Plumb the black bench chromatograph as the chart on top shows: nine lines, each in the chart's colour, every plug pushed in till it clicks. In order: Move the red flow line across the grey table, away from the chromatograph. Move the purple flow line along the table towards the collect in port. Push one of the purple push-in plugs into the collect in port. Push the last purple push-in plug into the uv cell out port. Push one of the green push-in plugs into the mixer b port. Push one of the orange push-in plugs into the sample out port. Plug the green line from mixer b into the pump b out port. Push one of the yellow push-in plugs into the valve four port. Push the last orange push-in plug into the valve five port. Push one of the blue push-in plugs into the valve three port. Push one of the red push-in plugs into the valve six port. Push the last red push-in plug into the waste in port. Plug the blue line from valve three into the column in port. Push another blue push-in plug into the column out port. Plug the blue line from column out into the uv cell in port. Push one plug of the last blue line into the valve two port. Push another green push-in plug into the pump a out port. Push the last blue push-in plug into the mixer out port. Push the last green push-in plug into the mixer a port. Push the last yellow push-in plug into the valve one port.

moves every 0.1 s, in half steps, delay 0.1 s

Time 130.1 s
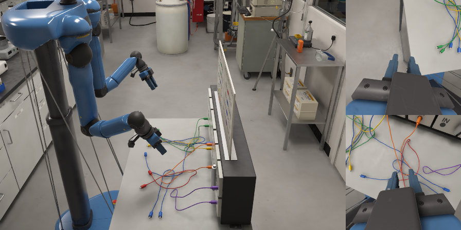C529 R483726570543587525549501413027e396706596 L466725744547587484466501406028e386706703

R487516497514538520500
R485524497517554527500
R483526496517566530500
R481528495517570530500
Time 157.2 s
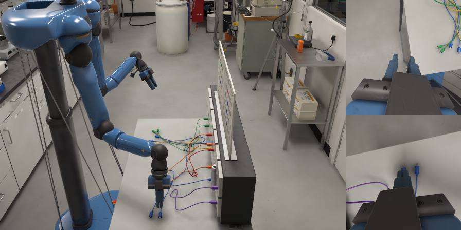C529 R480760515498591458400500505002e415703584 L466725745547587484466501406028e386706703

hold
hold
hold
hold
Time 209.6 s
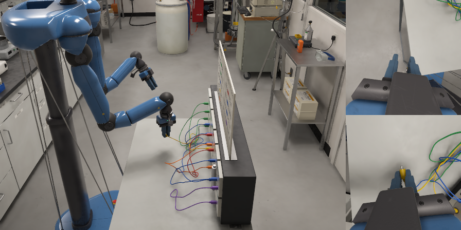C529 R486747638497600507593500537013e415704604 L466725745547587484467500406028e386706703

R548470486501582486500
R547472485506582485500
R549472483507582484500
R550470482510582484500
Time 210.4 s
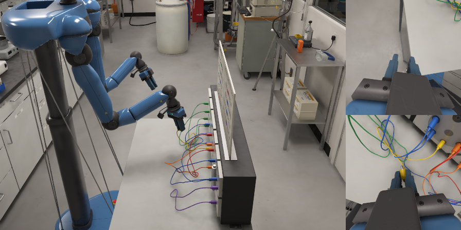C529 R508734630527596503561485422013e420702604 L466725745547587484467500406028e386706703

R567476478522576482500
R580488481519562485500
R587502483517546489500
R572510490511526494500
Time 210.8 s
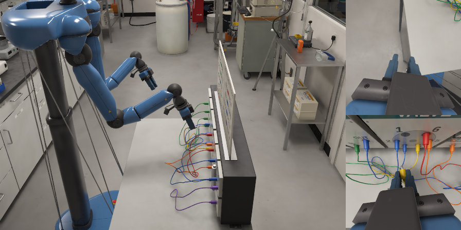C529 R524730626539592499508495400013e427700605 L466725745547587484467500406028e386706703

R549514496
R522510498
R503502500
hold
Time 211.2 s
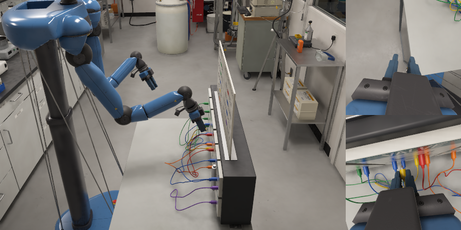C529 R535732625542591498496500400013e435697606 L466725745547587484467500406028e386706703

hold
hold
R500500500
R504500499500500497500
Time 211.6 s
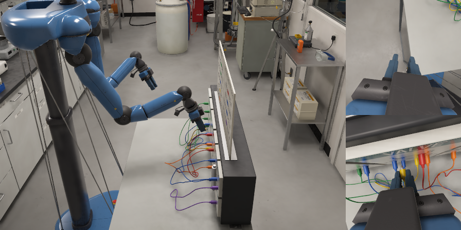C529 R535732625542591498496500400013e435697606 L466725745547587484467500406028e386706703

R510500500501500494500
R514500499501500494500
R517500499
R517498499500500500500
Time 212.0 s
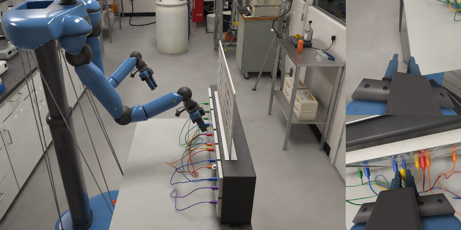C529 R537732625544590498496500400013e435696606 L466725745547587484467500406028e386706703

R520498499500500503500
R523498499
R527498498500500503500
R527500498500502503500
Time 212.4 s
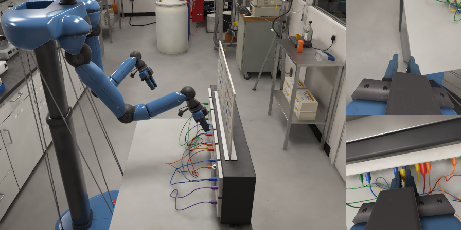C529 R540732624543590498496500400013e440694607 L465725745547587484467500406028e386706703

R524500498
hold
hold
R509500498
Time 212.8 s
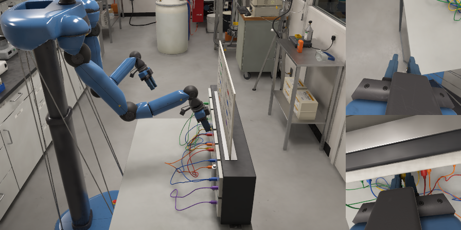C529 R542732624540592498495500400013e443692607 L465725745547586484467500406028e386706703

R504500499499500496514
R502500499500500497500
hold
hold
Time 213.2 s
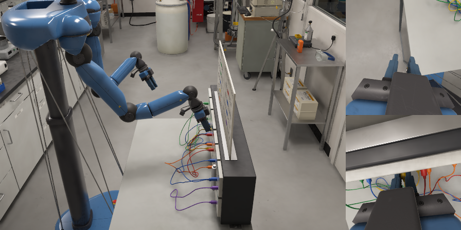C529 R542732624541591498496500400013e441693607 L466725745547587484467500406028e386706703

hold
hold
R497498500500500500540
R483488501500500500540
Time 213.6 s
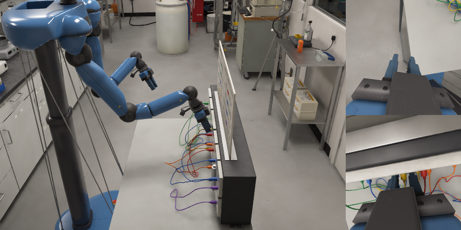C529 R542732624541591498495500400034e441693607 L466725745547587484467500406028e386706703

R462474501500498500540
R428460492500494500538
R398454477500488500500
R383470449501474502500
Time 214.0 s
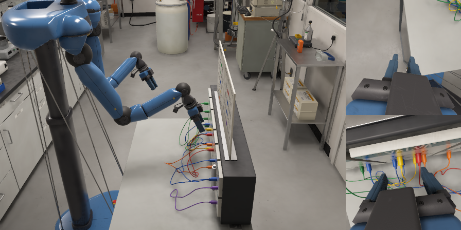C529 R530725623542591500499500400092e435697606 L466726745547587483467500406028e386706703

R383492420501462504500
R392506403501460504500
R401514395501462502500
R407516390503466497500
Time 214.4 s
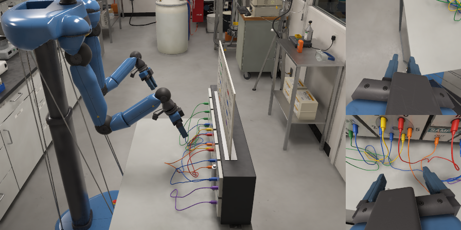C529 R505723605539591512526501403094e413704597 L466725745547587483466500406028e386706703

R413512388503470495500
R421508389502474490500
R434506394501480489500
R457504419501488492500
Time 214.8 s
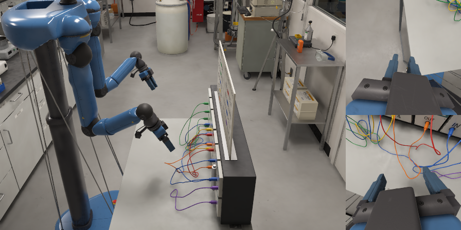C529 R487725580541588523546502411094e397706596 L466725745547587483466500406028e386706703

R475502448499494493500
R490500472499496496500
hold
hold
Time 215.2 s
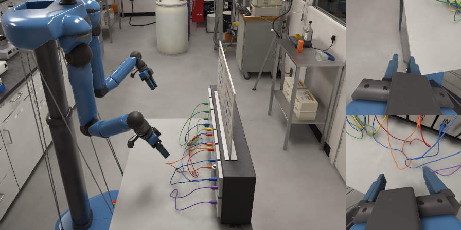C529 R482726570544586526551500414094e395706597 L466725745547587484467500406028e386706703

hold
hold
hold
hold
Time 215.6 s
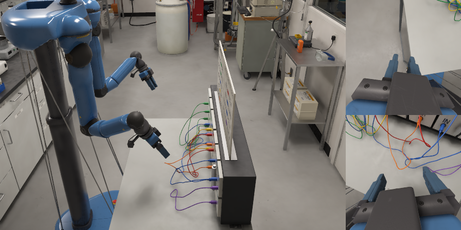C529 R482726571543586525551500414094e396706597 L466725745547587484467500406028e386706703

hold
hold
hold
hold
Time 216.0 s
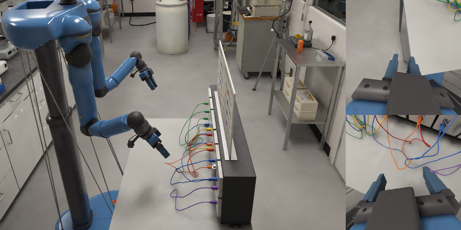C529 R482726571543587525551500414094e396706597 L466725745547587484467500406028e386706703

hold
hold
hold
hold
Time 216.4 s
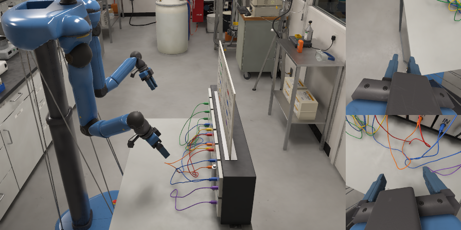C529 R482726571543587525551500414094e396706597 L466725745547587484467500406028e386706703

done
